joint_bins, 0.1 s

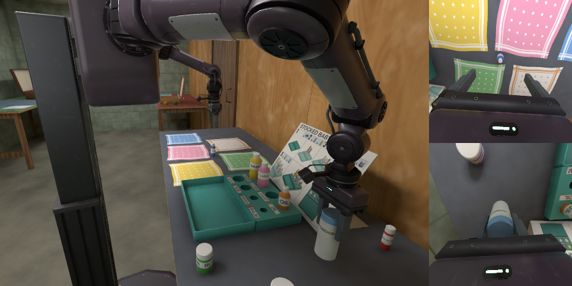R joints 82 70 -111 87 -62 -2 118, 441 -439 143, 0 0 -100, 18 98 0, 49. L joints 96 53 -120 75 -66 10 102, 532 399 202, 0 0 -100, 19 98 0, 110. Torso joints 865. Base. Camera 2 -699 493, 42 85 -32, 90 -44 1

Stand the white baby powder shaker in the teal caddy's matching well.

135 132 133 134 116 128 129 101 128 128 128 128 128 128 128 255 128 128 128 128
